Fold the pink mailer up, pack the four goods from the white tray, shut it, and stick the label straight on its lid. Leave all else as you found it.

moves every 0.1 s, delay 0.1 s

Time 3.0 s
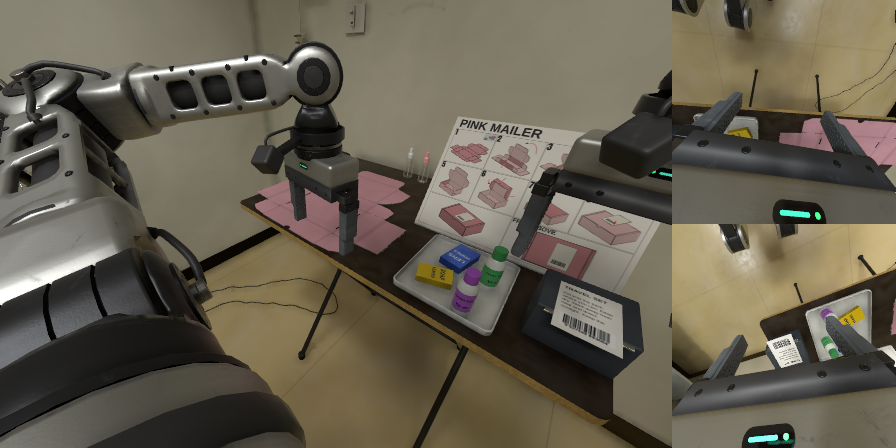C533 R563548294500600500437500577110e591506229 L496561334500600500437500577110e425517328 E551533

hold
R500498500 L500498500
R500493500e500493500 L500493500e500493500
R500486500e500486500 L500486500e500486500
R500480500e500481500 L500480500e500481500
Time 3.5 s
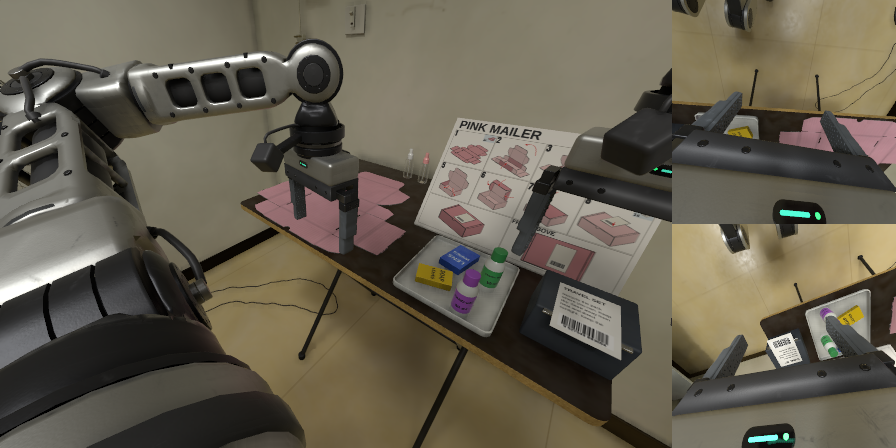C533 R563547294500600500437500577110e591507229 L496560334500600500437500577110e425517328 E551533

R500476500e499478500 L500476500e500477499
R500475500e499477500 L500476500e500476499
R500477500e499478500 L500477500e500477499
R500481500e500480500 L500480500e500480500
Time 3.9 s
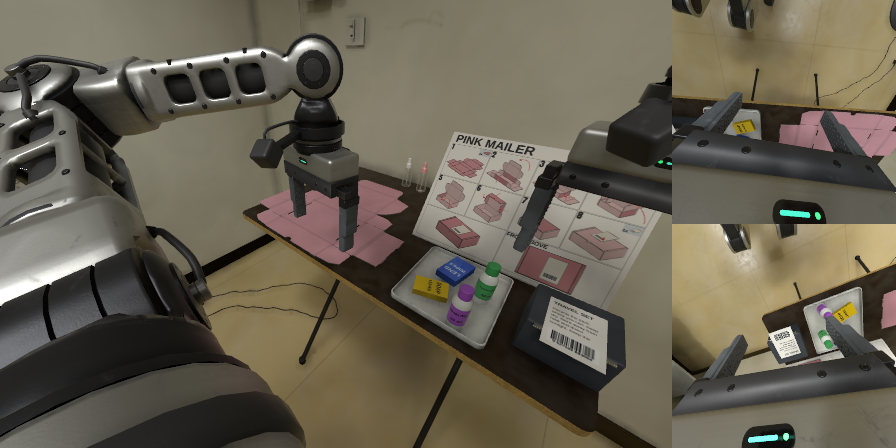C533 R563546294500600500437500577110e591506229 L496559334500600500437500577110e425516328 E551533

R500481500e500481500 L500481500e500481500
R500482500e501482500 L500482500e500482501
R500480500e500480500 L500480500e500480500
R500480500e500480500 L500480500e500480500
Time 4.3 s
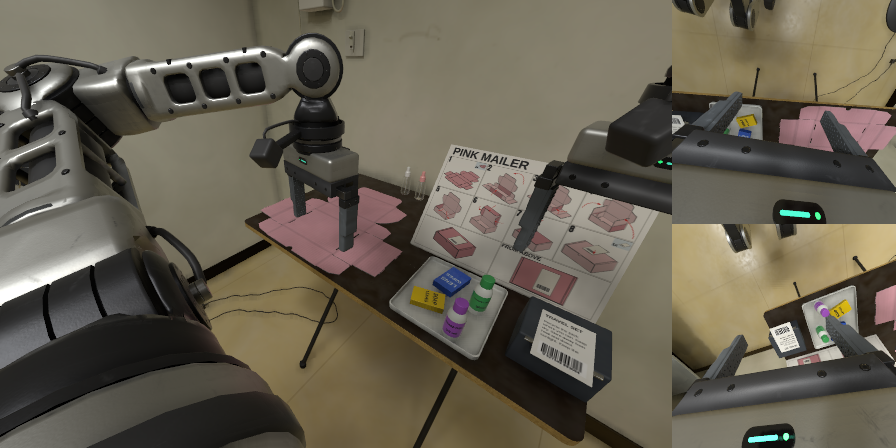C533 R563546294500600500437500577110e591506229 L496559334500600500437500577110e425516328 E551533

R500481500e500480500 L500481500e500481500
R500481500e500480500 L500480500e500480500
R500480500e500480500 L500481500e500480500
R500481500e500481500 L500481500e500481500
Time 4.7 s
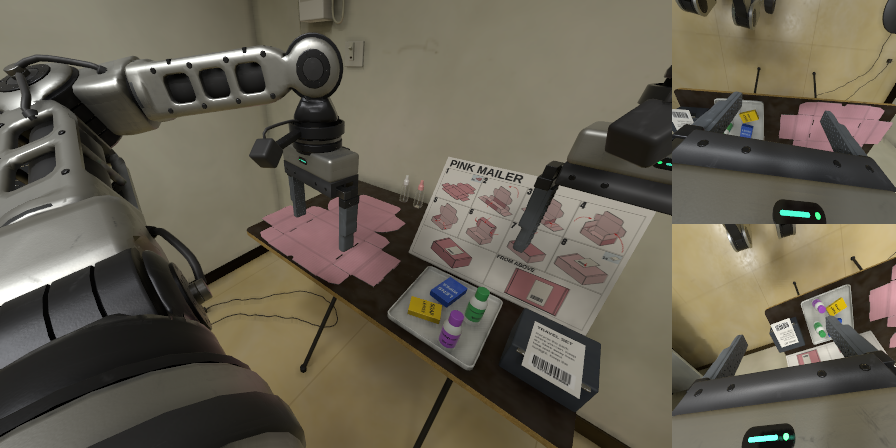C533 R563546294500600500437500577110e591506229 L496559334500600500437500577110e425516328 E551533

R500485500e501483500 L500485500e500484501
R500491500e502488500 L500491500e500489502
hold
hold
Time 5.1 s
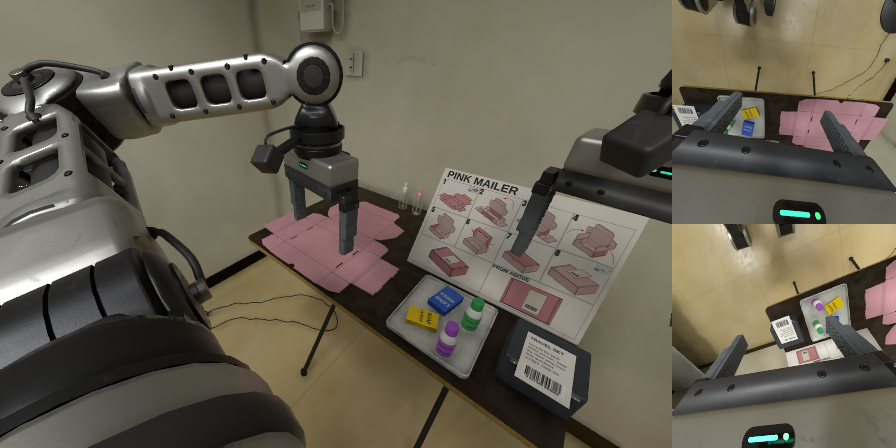C533 R563548294500600500437500577110e591506229 L496561334500600500437500577110e425517328 E551533

L500500500
hold
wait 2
R498501501500501501500
R494501502501502504500
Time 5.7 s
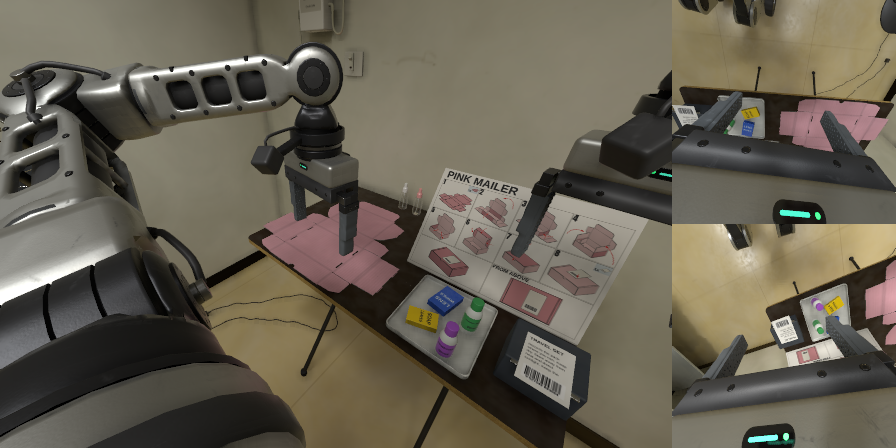C533 R563548294500600500437500577110e591506229 L496561334500600500437500577110e425517328 E551533

R489502503502504507500e502501498
R485502503503506509500e503501497
R481502504503509512500e504503497
R476501505503511516500e506505496
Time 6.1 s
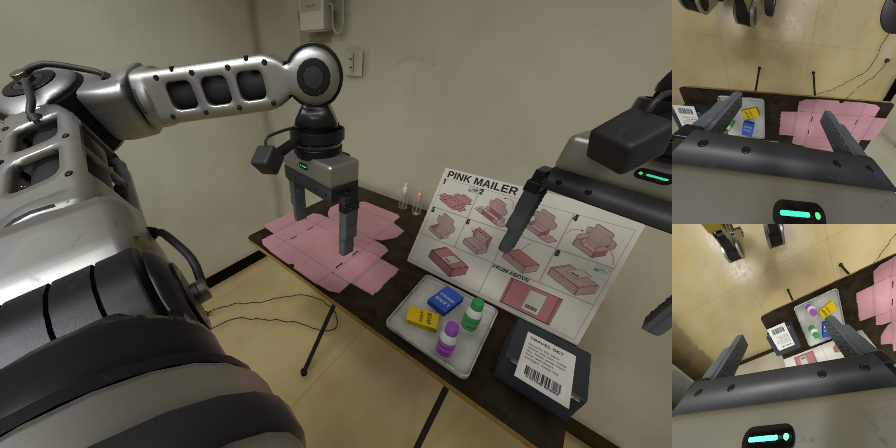C533 R559549295491600503442492581110e592507229 L496561334500600500437500577110e425517328 E551533

R473499506503513519500e506505497
R469495507502515522500e507507495
R466492507500518525500e508509495
R465487508498520528500e509509493
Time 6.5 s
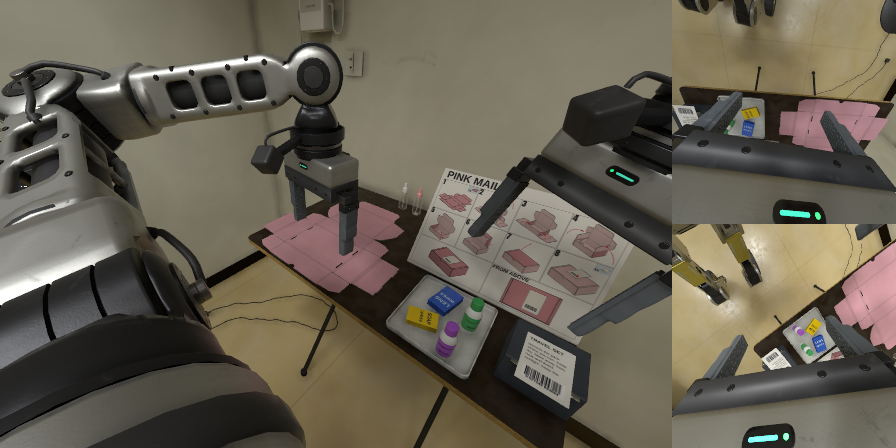C533 R547548298466593511463476590110e595509227 L496561334500600500437500577110e425516328 E551533

R466481509496522531500e509509493
R468475510493524534500e509510493
R471469511489526537500e510511492
R477464513485527540500e510512491
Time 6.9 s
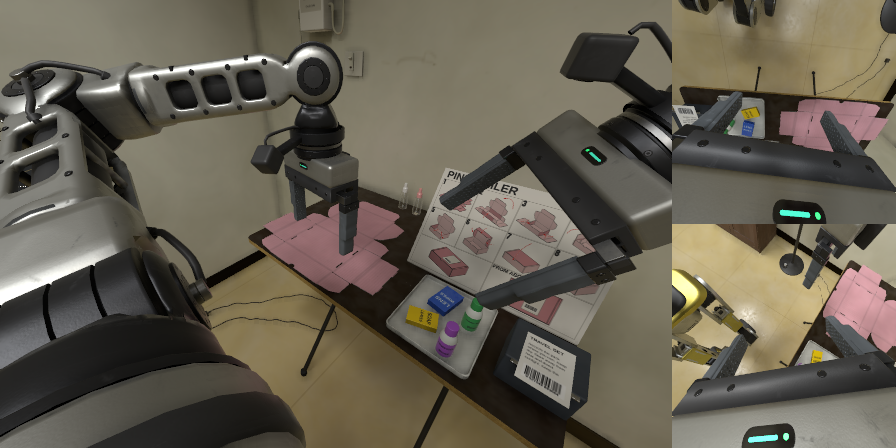C533 R532540302433571523507475597110e598513224 L496561334500600500437500577110e425516328 E551533

R485461515482528543500e510513491
R495459517478528545500e510514490
R506460520475527547500e510514489
R517464522472526549500
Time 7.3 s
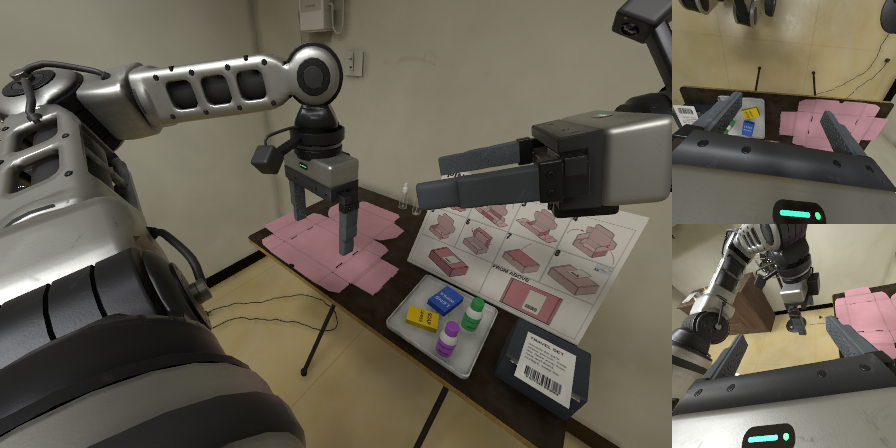C533 R525524308415530543549520585110e603518220 L496561334500600500437500577110e425516328 E551533

R528471523469526551500
R537480523467525552500
R545492523467524553500
R551505521466524554500
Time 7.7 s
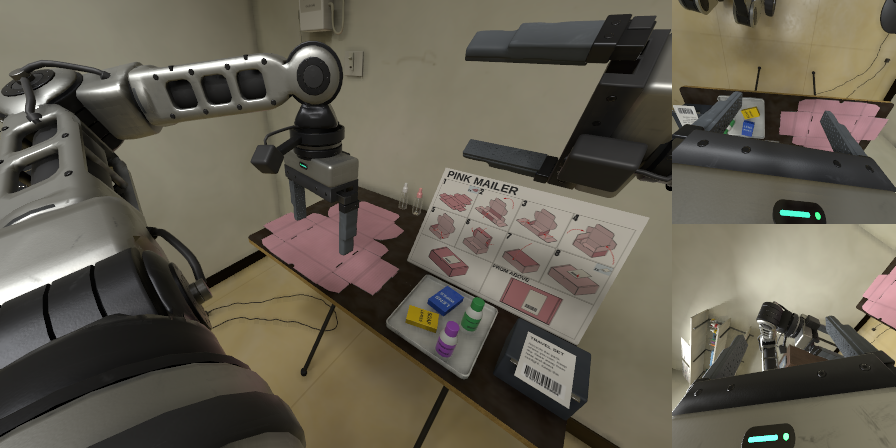C533 R536511318429494570533586540110e607524215 L496561334500600500437500577110e425516328 E551533

R554519516465524555500
R554532510466524554500
R551544503466524552500e506513486
R547554495467525550500e505510486
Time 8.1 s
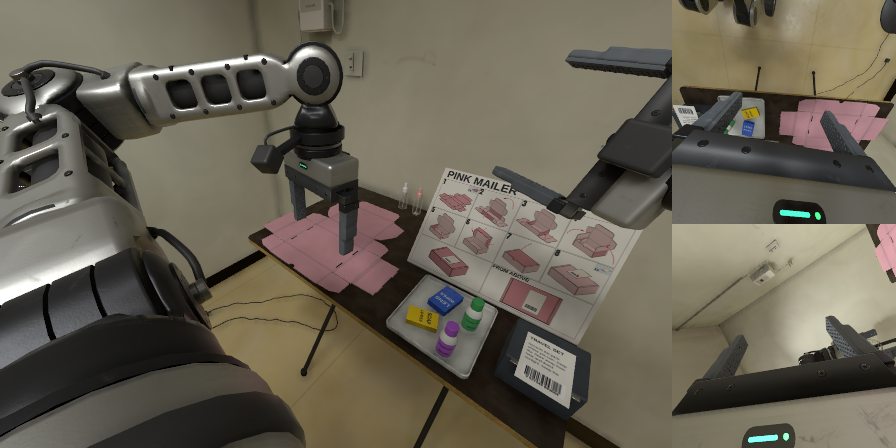C533 R559518325467494594459591491110e610531209 L496561334500600500437500577110e425516328 E551533

R540562486467526548500e505513486
R532566477468527545500e504513488
R525568468468527541500e504509487
R517567461469527537500e503510487
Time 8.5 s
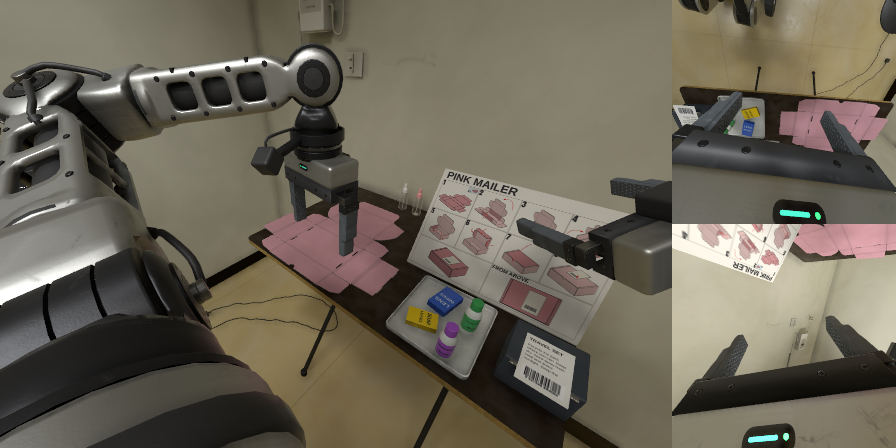C533 R577545319497530595406530487110e612537203 L496562334500600500437500577110e425517328 E551533

R510562454470527533500e502510488
R504556450470526528500
R500550447471524524500
R497542447473523520500
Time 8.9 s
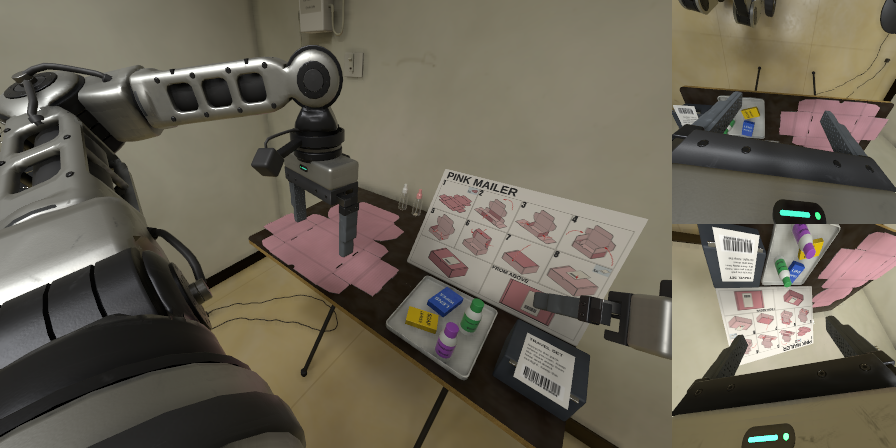C533 R582573300505570571405482525110e613541198 L496562334500600500437500577110e425517328 E551533

R494534447474521516500
R493527450476518513500
R493521454478516510500e501505493
R493516458481514508500e500507494
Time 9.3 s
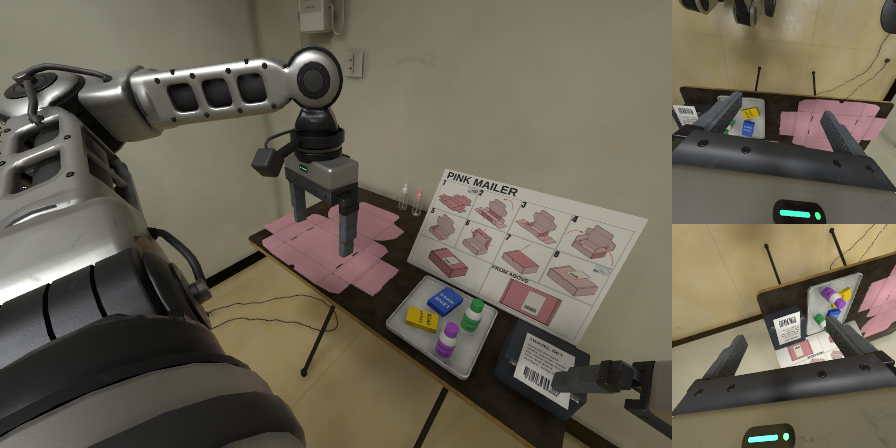C533 R580588277502592538425476562110e613543193 L496562334500600500437500577110e425517328 E551533

R494511464483511506500e500504496
R496507471486509504500e500502497
R497505478489507502500e500503498
R497503484492504501500
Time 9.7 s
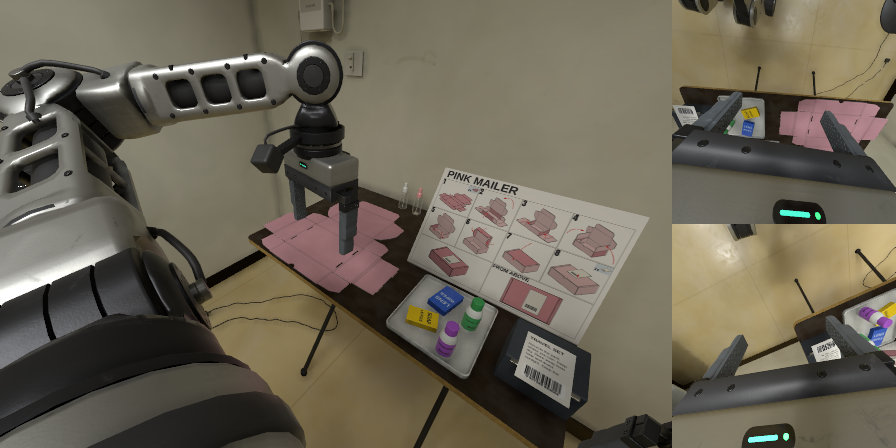C533 R577593260497599513440488579110e613545190 L496561334500600500437500577110e425516328 E551533

R498502490496502501500
R499501496498501501500
hold
hold
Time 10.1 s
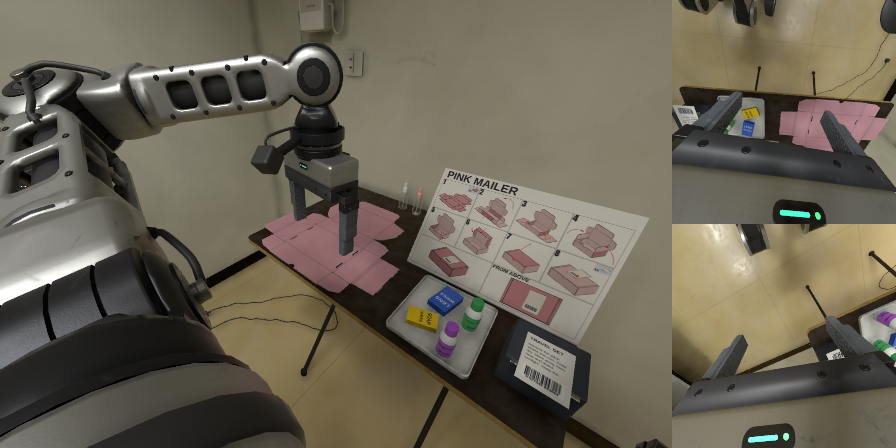C533 R576594255496600506444493582110e613546190 L496561334500600500437500577110e425517328 E551533

hold
hold
L500501500
L500502501499499499500
L500504501498497498500
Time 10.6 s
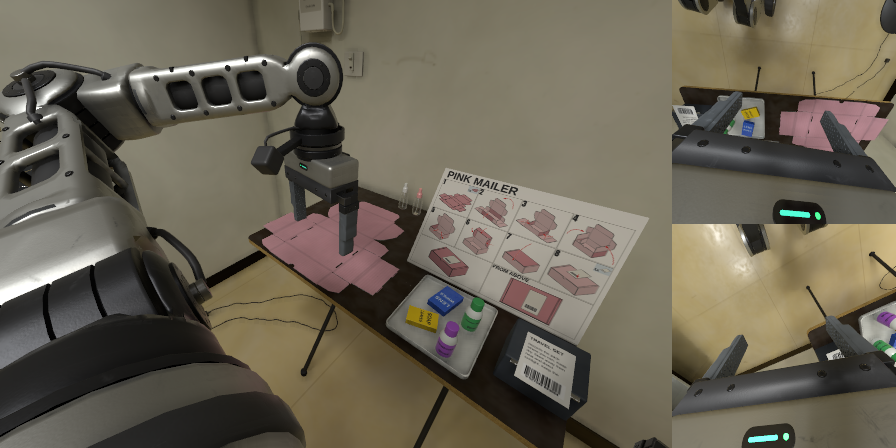C533 R576594256496600505444493582110e613546190 L496561334500600500437500577110e425517328 E551533

L501507502498496498500e497510501
L502510502497495497500e497512501
L503513501496495497500e496517502
L505516500495494496500e499523504
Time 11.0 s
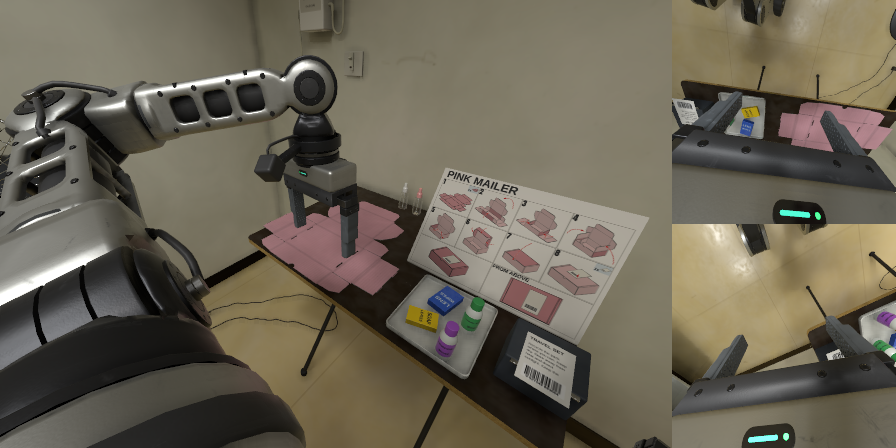C533 R576594256496600506444493582110e613545190 L497565335504600496432506573110e424521329 E551533

L508518499494494496500e500525505
L512520497494495496500e504528507
L516521494493496496500e507532508
L521522491493496496500e512533510
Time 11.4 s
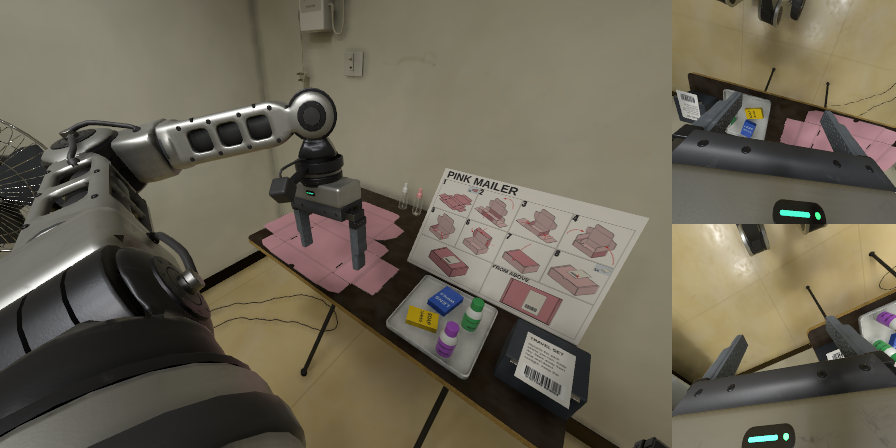C533 R576594256496600506444493582110e613546190 L501573333511599487427517566110e425532331 E551533

L525522488493498496500e517529510
L529520485494500497500e522527511
L531519482495502498500e528524512
L533517479497503499500e533518513
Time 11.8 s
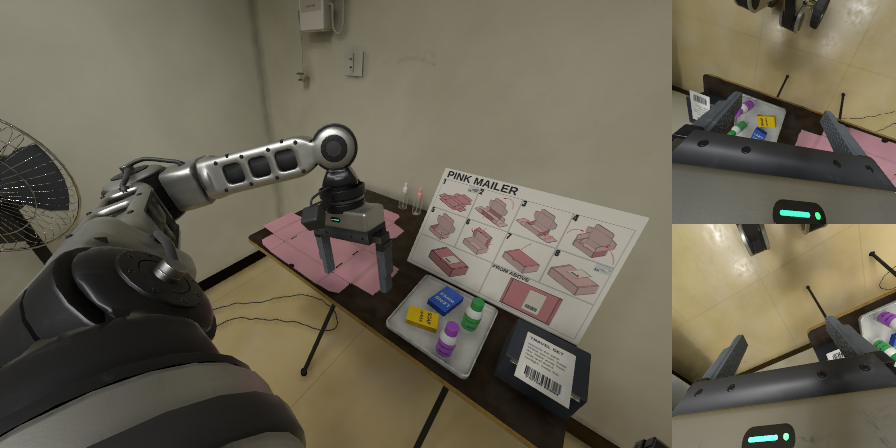C533 R576594256496600506444493582110e613546190 L513582328516596478427527562110e432546335 E551533

L533514477498504500500e535516512
L532512476500506500500e537510511
L530511476501506501500e538505510
L528509477503506502500e539501509
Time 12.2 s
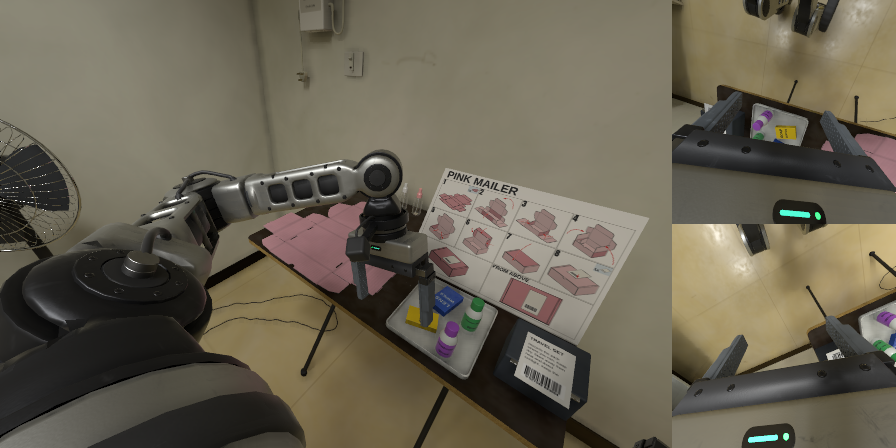C533 R576594256496600506444493582110e613545190 L527588318514596475431528567110e448553341 E551533

L525508478505507502500e539497507
L521507481506507502500e534492506
L518505484507506502500e533490504
L515504487507505502500e530490502
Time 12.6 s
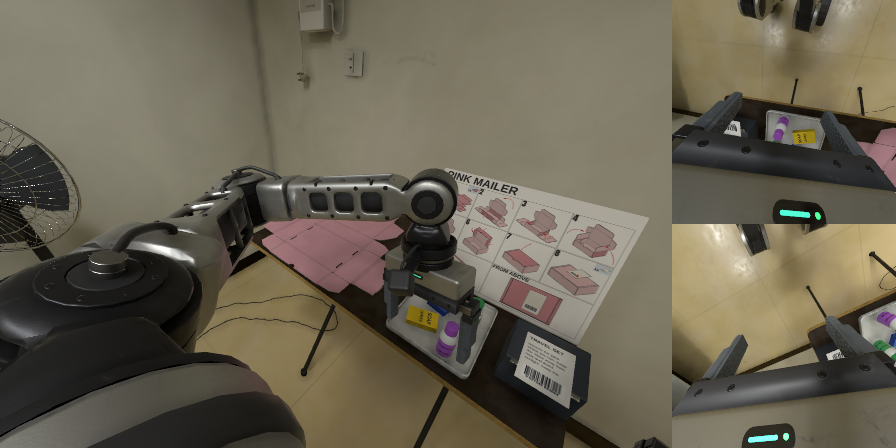C533 R576594256496600505444493582110e613545190 L537592309508598481437519576110e465552344 E551533

L512504490507505501500e524489501
L509504493506504501500e518489501
L506503495505503501500e515491500
L504502497504502501500e511492500
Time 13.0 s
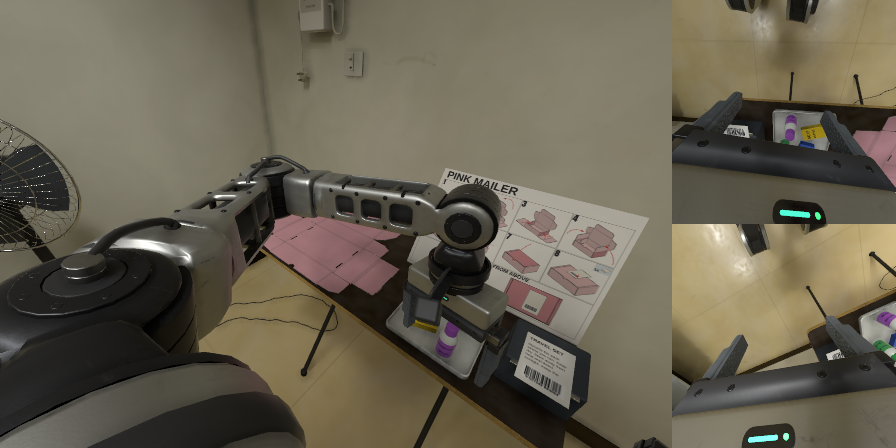C533 R576594256496600505444493582110e613545190 L542594305505599491442510581110e476547345 E551533

L503500498503501500500
hold
L500500500
hold
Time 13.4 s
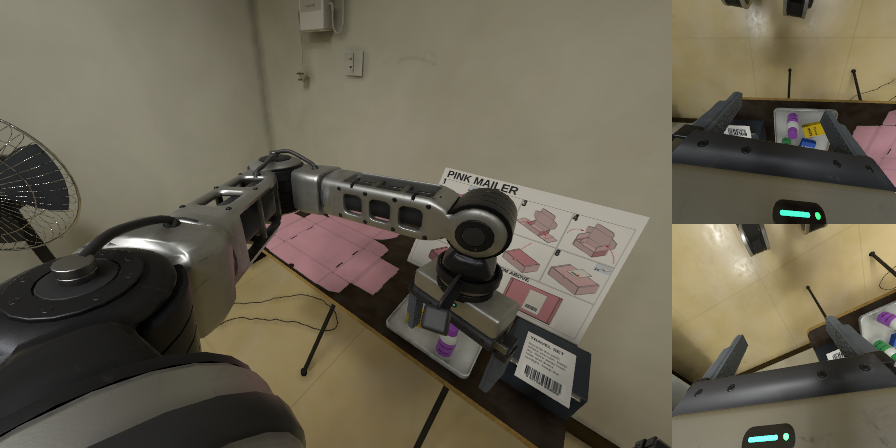C533 R576594256496600506444493582110e613545190 L543593304504600494443507582110e479544345 E551533

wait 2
B500500502
B500500508
B500500516
B500500523
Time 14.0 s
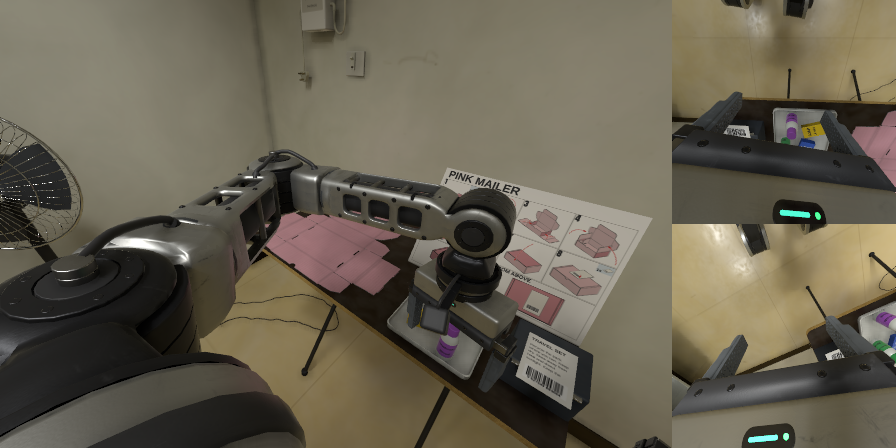C533 R576594256496600506444493582110e613545190 L543594304504600494443507582110e479545345 E551533

B500500530
B500500537
R500500501 L499500500 B500500544
B500500550
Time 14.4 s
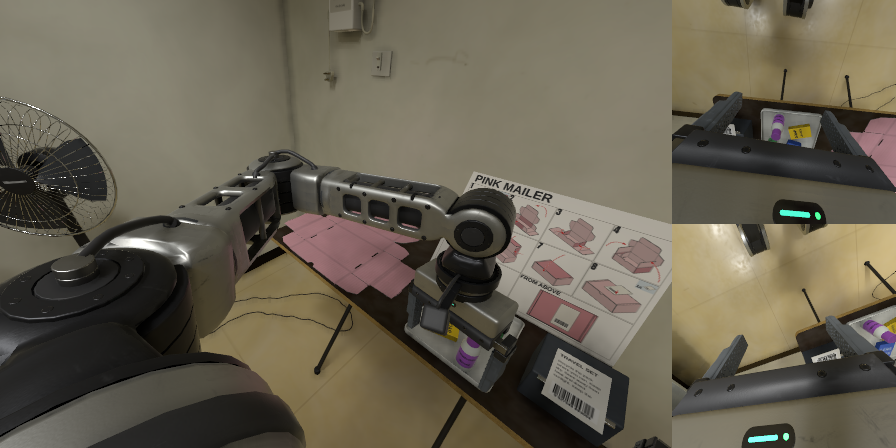C533 R576594256496600506444493582110e613545190 L543594304504600494443507582110e479545345 E551533

B500500555
B500500560
B500500566
B500500570
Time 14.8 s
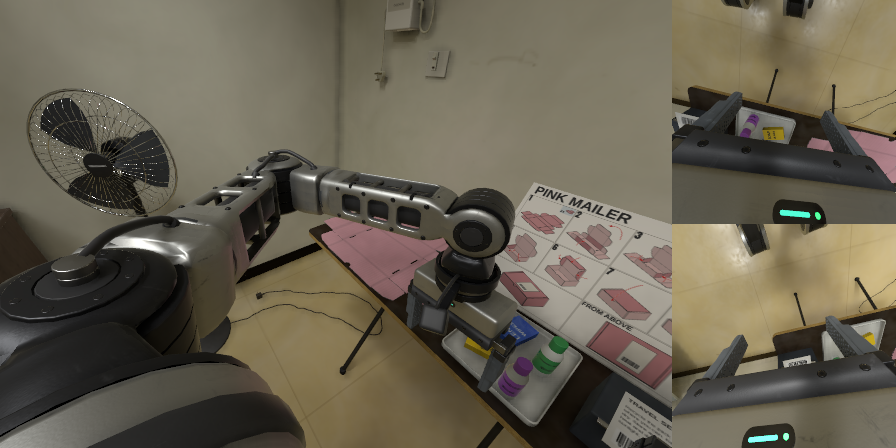C533 R576594256496600505444493582110e613545190 L543594304504600494443507582110e479545345 E551533

B500500574
B500500577
B500500580
L499500501 B500500581
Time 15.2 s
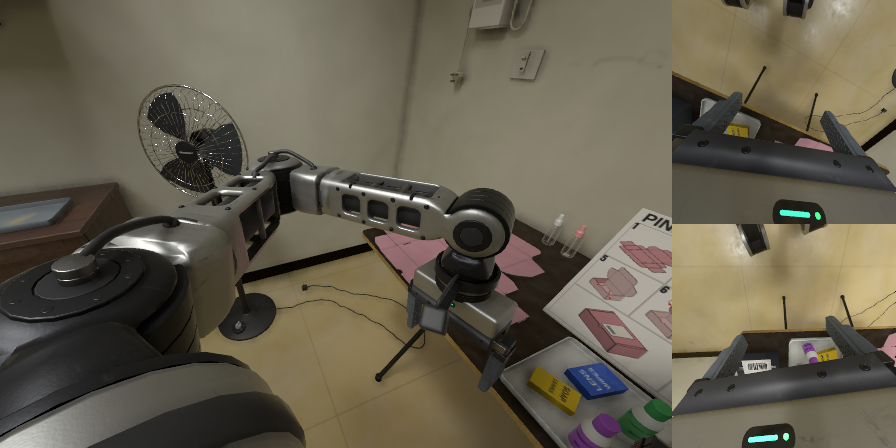C533 R576594256496600505444493582110e613545190 L543594304504600494443507582110e479545345 E551533

B500500583
L500500500 B500500584
B500500583
B500500582
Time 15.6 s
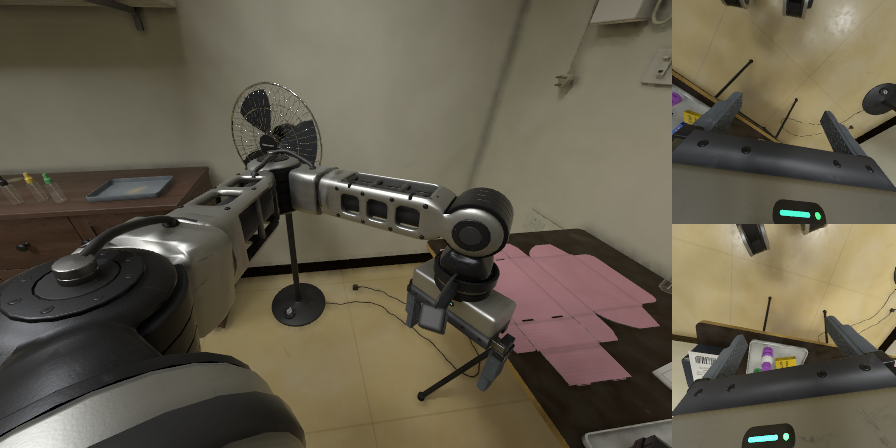C533 R576594256496600505444493582110e613545190 L543594304504600494443507582110e479545345 E551533

B500500581
B500500580
B500500577
B500500573
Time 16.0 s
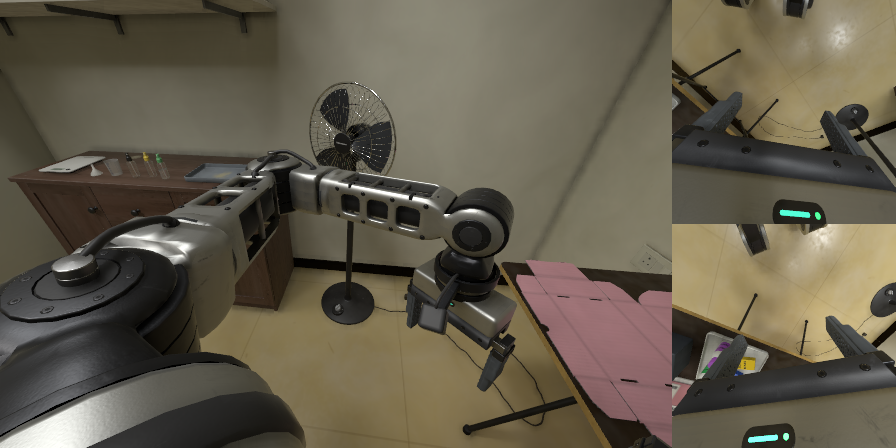C533 R576594256496600505444493582110e613545190 L543594304504600494443507582110e479545345 E551533

B500500569
B500500565
B500500561
B500500555
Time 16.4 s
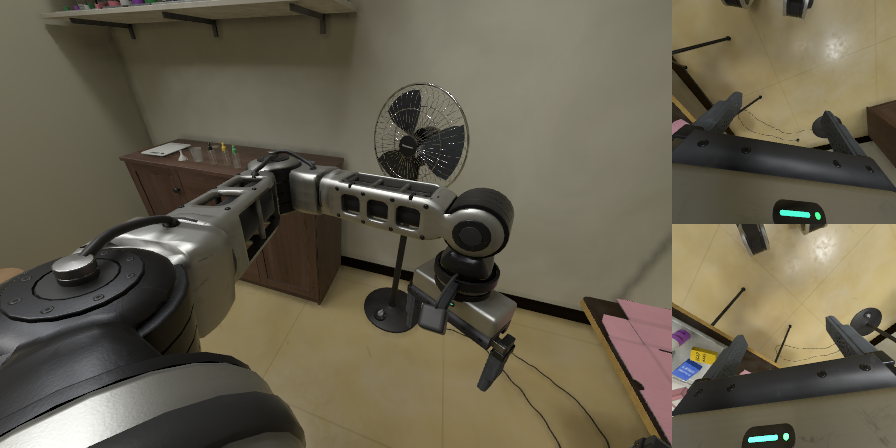C533 R576594256496600505444493582110e613545190 L543594304504600494443507582110e479545345 E551533

B500500549
B500500543
B500500536
L501500499 B500500529
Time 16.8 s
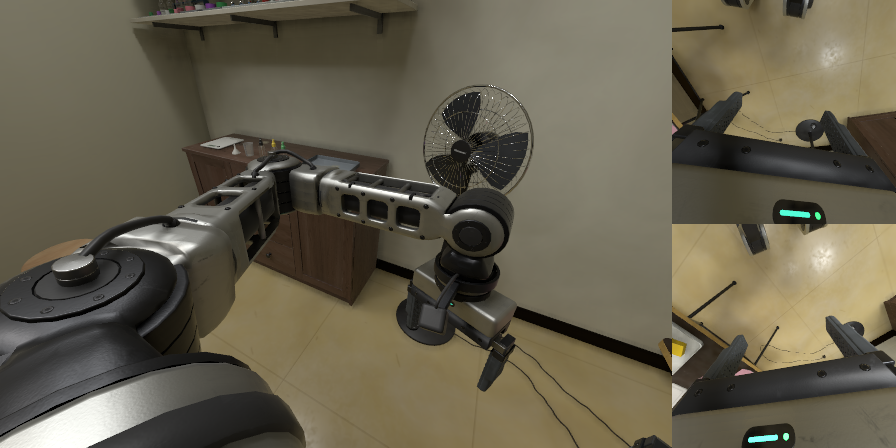C533 R576594256496600505444493582110e613545190 L543594304504600494443507582110e479545345 E551533

B500500522
B500500515
R500500499 B500500508
B502500502
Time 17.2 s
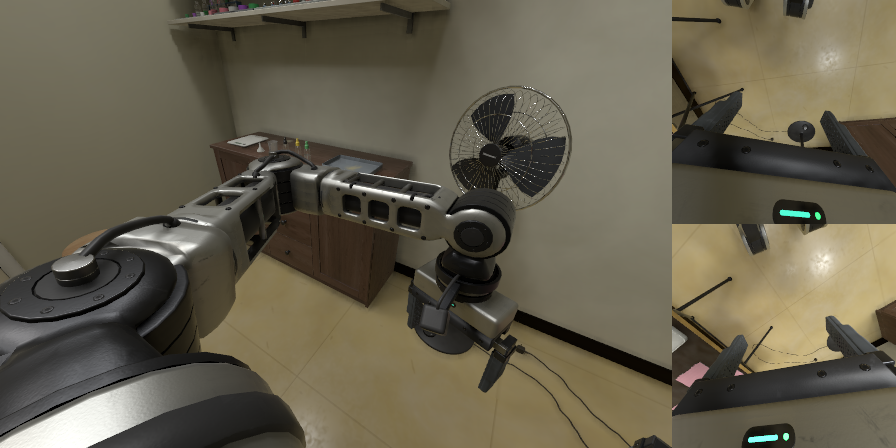C533 R576594256496600505444493582110e613545190 L543594304504600494443507582110e479545345 E551533

B509500500
B517500499
B526500500
B534500500
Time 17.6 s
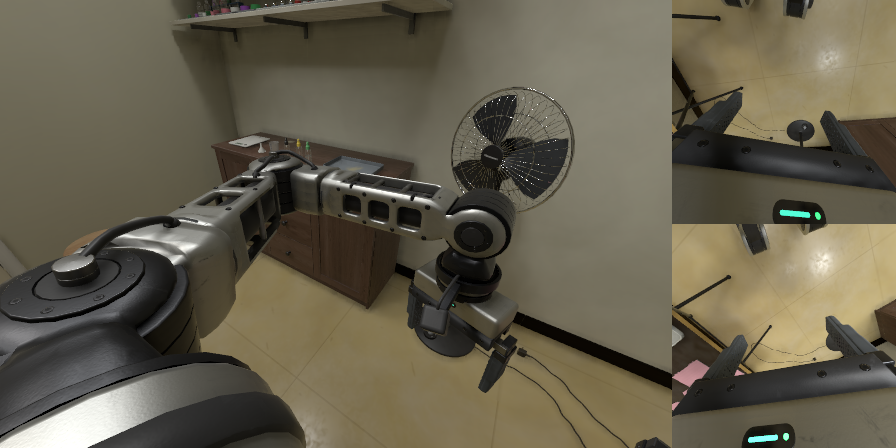C533 R576593256496600506444493582110e614545190 L543593304504600494443507582110e479545345 E551533

B542500500
B549500500
B555500501
B559500500
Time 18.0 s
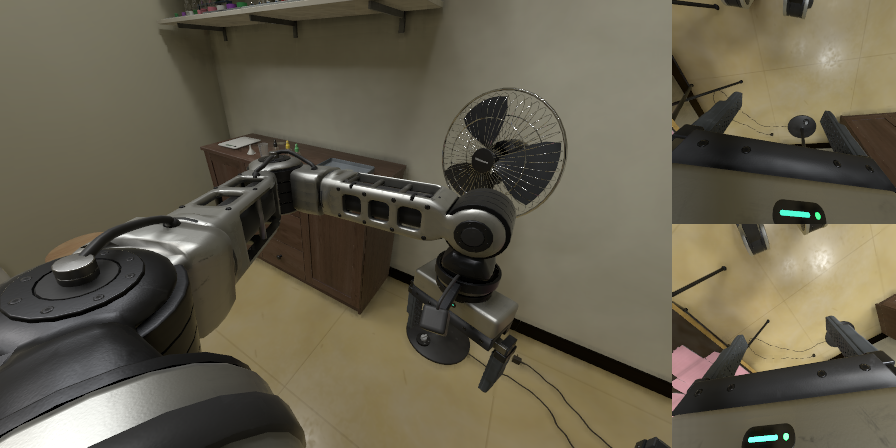C533 R576593256496600506444493582110e614545190 L543593304504600494443507582110e479545345 E551533

B563500500
B566500500
B569500500
B570500500
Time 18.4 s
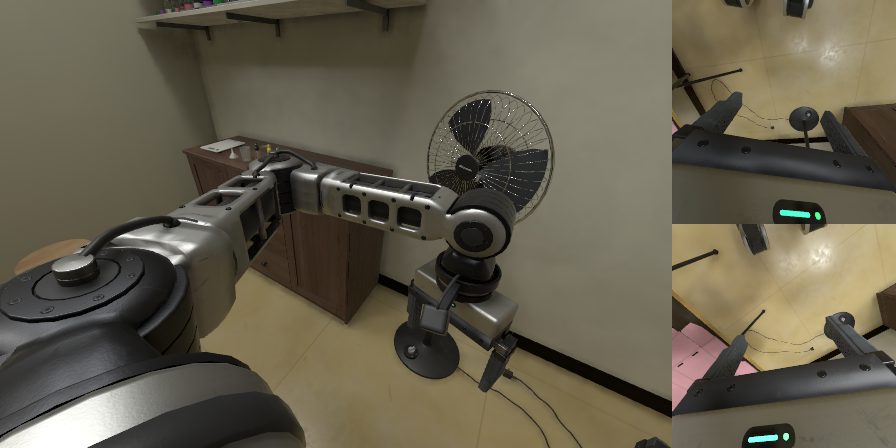C533 R576594256496600506444493582110e613545190 L543594304504600494443507582110e479545345 E551533

B569500500
B568500500
B566500500
B562500500
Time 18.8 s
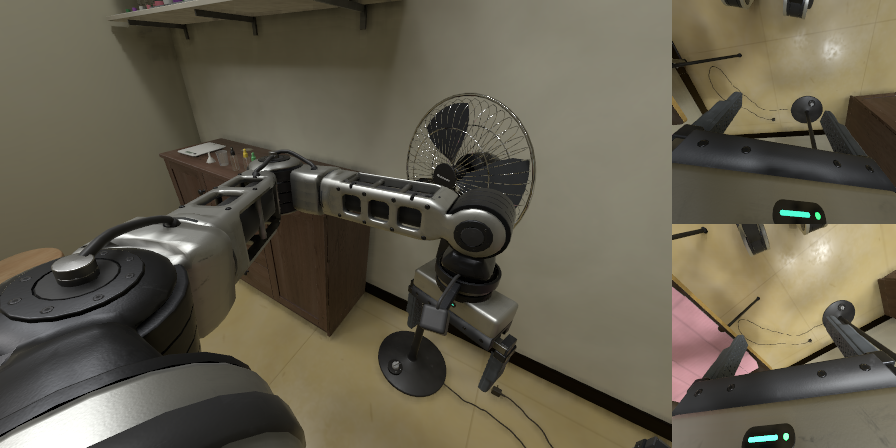C533 R576594256496600506444493582110e613545190 L543594304504600494443507582110e479545345 E551533

B558500500
B553500501
B547500501
B539500500
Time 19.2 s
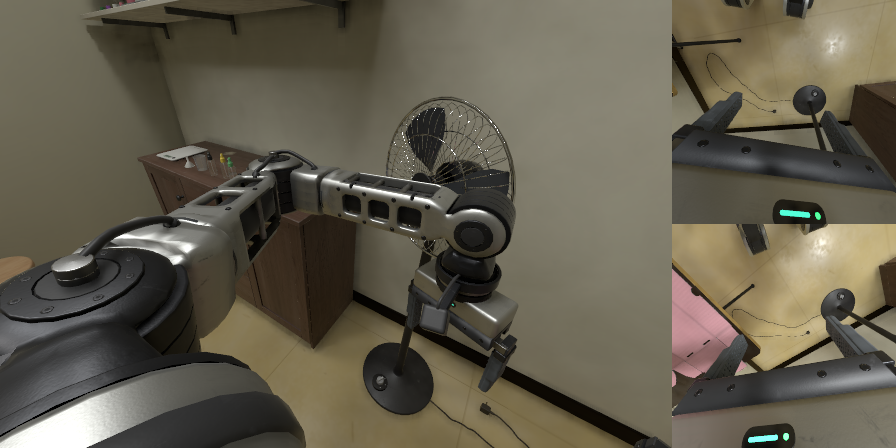C533 R576594256496600505444493582110e613545190 L543594304504600494443507582110e479545345 E551533

B532500499
B524500500
B516500500
hold
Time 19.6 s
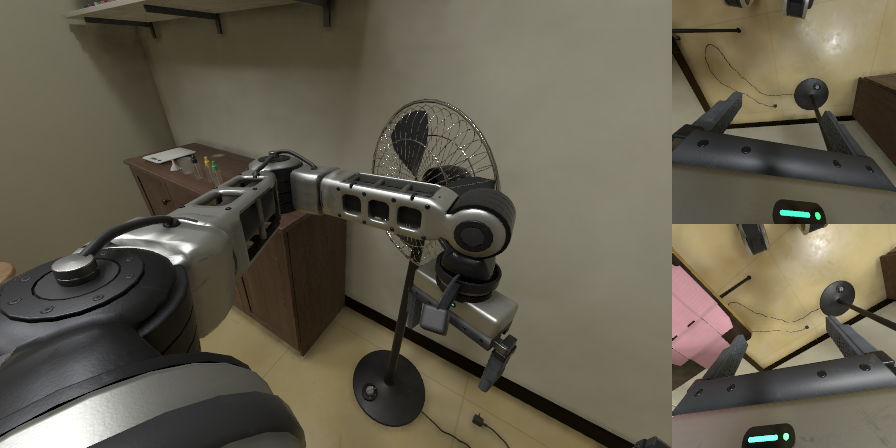C533 R576594256496600505444493582110e613545190 L543594304504600494443507582110e479545344 E551533

B501500497
B499500490
B500500481
B501500472
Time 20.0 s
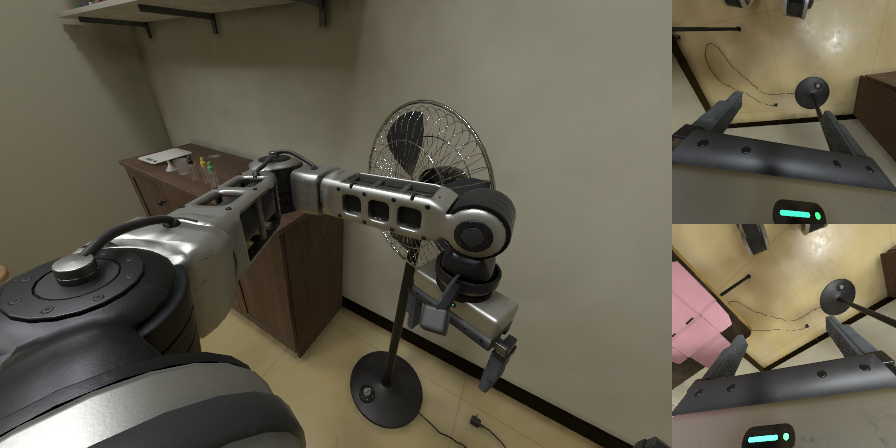C533 R576593256496600505444493582110e614545190 L543594304504600494443507582110e479545345 E551533

L501500500 B501500464
B500500456
R501500499 L501500499500501500500 B500500449
B500500443
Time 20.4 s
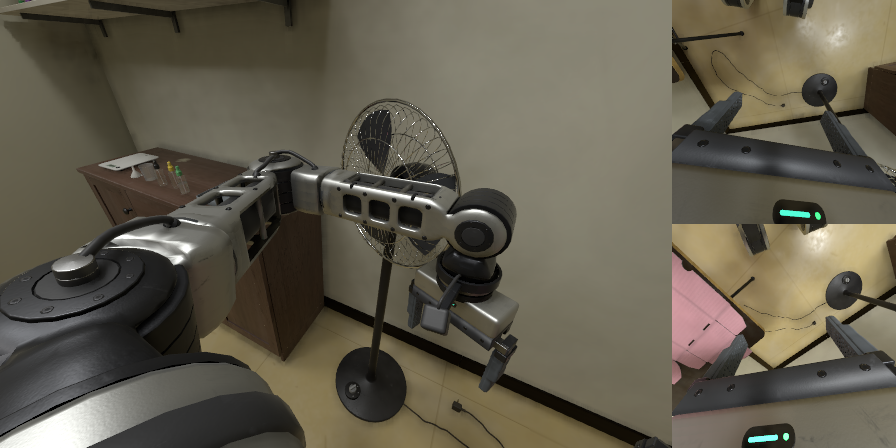C533 R576594256496600505444493582110e613545190 L543594304504600494443507582110e479545344 E551533

B500500437
B500500431
B500500427
B500500423
